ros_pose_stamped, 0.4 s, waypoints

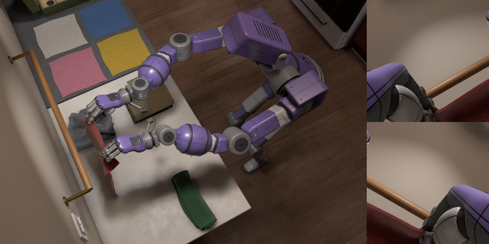R 850 -83 1199, 86 9 -49, 50 -1 87, 0, tips 16 43 124, 21 53 126, 3 49 126, -12 47 121. L 852 64 1200, 86 -12 -49, -50 0 -87, 0, tips 15 -43 124, 22 -50 126, 3 -48 125, -13 -47 122. Base. Camera 828 606 2415, -20 -39 -90, -88 47 0
right_pose: {position: {x: 0.8496, y: -0.0831, z: 1.1994}, orientation: {x: 0.598, y: 0.624, z: 0.384, w: 0.325}}
right_gripper: {position: 0.0000}
right_thumb: {thumb_x: 0.0158, thumb_y: 0.0427, thumb_z: 0.1239}
right_index: {index_x: 0.0208, index_y: 0.0528, index_z: 0.1261}
right_middle: {middle_x: 0.0029, middle_y: 0.0493, middle_z: 0.1265}
right_ring: {ring_x: -0.0124, ring_y: 0.0468, ring_z: 0.1212}
left_pose: {position: {x: 0.8517, y: 0.0640, z: 1.2000}, orientation: {x: -0.588, y: 0.633, z: -0.390, w: 0.319}}
left_gripper: {position: 0.0000}
left_thumb: {thumb_x: 0.0152, thumb_y: -0.0428, thumb_z: 0.1237}
left_index: {index_x: 0.0222, index_y: -0.0497, index_z: 0.1255}
left_middle: {middle_x: 0.0028, middle_y: -0.0475, middle_z: 0.1249}
left_ring: {ring_x: -0.0129, ring_y: -0.0471, ring_z: 0.1216}
base: {forward: 0.0000, left: 0.0000, turn_left: 0.000}

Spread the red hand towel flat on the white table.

right_pose: {position: {x: 0.8029, y: -0.0835, z: 1.1495}, orientation: {x: 0.600, y: 0.626, z: 0.380, w: 0.322}}
right_thumb: {thumb_x: 0.0214, thumb_y: 0.0808, thumb_z: 0.1006}
right_index: {index_x: 0.0190, index_y: 0.0267, index_z: 0.1125}
right_middle: {middle_x: 0.0050, middle_y: 0.0336, middle_z: 0.1174}
right_ring: {ring_x: -0.0124, ring_y: 0.0472, ring_z: 0.1216}
left_pose: {position: {x: 0.8054, y: 0.0643, z: 1.1500}, orientation: {x: -0.589, y: 0.635, z: -0.387, w: 0.317}}
left_thumb: {thumb_x: 0.0214, thumb_y: -0.0804, thumb_z: 0.1010}
left_index: {index_x: 0.0173, index_y: -0.0237, index_z: 0.1115}
left_middle: {middle_x: 0.0052, middle_y: -0.0366, middle_z: 0.1183}
left_ring: {ring_x: -0.0128, ring_y: -0.0476, ring_z: 0.1216}
base: {forward: 0.0000, left: -0.0001, turn_left: 0.000}
